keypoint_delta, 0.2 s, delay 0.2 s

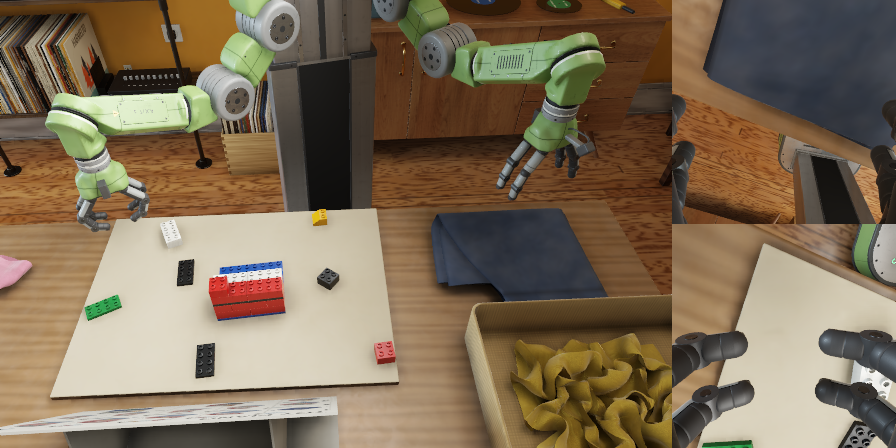R -473 757 783, 1 100 0, 90 0 43, 42, tips 18 -29 131, 18 29 130, -18 28 131, -18 -28 131. L 387 681 805, 0 100 0, -90 0 -43, 126, tips 18 74 147, 18 -74 147, -18 -74 147, -18 74 147. Base. Camera 824, -2 71 71, 100 2 0

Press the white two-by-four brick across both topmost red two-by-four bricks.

R503499500502500502493500498t500500500i500500500m500500499r500500499 L502501501500499500500499500 B514565499
